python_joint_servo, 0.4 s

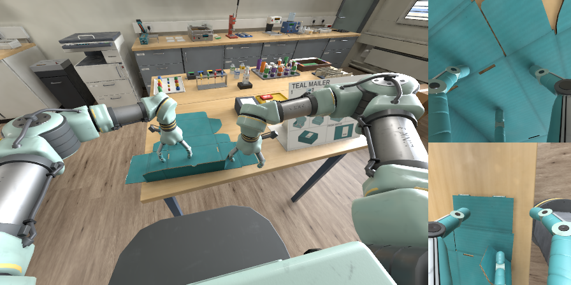R joints 101 43 -110 125 -134 100 82, 445 -225 47, 20 -17 -97, -85 47 -25, 110, tips 0 -62 147, 55 32 147, -53 33 147. L joints 90 18 -99 82 -119 98 33, 545 70 17, -1 0 -100, 100 -1 -1, 110, tips 0 63 147, 55 -32 146, -55 -31 146. Torso joints 327. Base. Head -11 46. Camera 101 -17 513, 68 -13 -72, -19 -98 0
right.servo_j([1.771, 0.748, -1.926, 2.179, -2.339, 1.745, 1.424])
right.gripper.move(0.110)
right.move_thumb(0.000, -0.062, 0.147)
right.move_index(0.055, 0.032, 0.147)
right.move_middle(-0.053, 0.033, 0.147)
left.servo_j([1.565, 0.322, -1.719, 1.431, -2.070, 1.708, 0.574])
left.gripper.move(0.110)
left.move_thumb(0.000, 0.063, 0.147)
left.move_index(0.055, -0.032, 0.146)
left.move_middle(-0.055, -0.031, 0.146)
torso.move(0.327)
base.move(0.000, 0.000, 0.000)
head.move(-0.195, 0.799)

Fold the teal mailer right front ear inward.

right.servo_j([1.738, 0.643, -1.856, 1.915, -2.096, 1.655, 1.058])
right.move_thumb(0.000, -0.063, 0.147)
right.move_middle(-0.055, 0.030, 0.147)
left.servo_j([1.541, 0.321, -1.726, 1.438, -2.089, 1.683, 0.592])
left.gripper.move(0.095)
left.move_thumb(0.000, 0.061, 0.147)
left.move_index(0.044, -0.024, 0.148)
left.move_middle(-0.057, -0.032, 0.147)
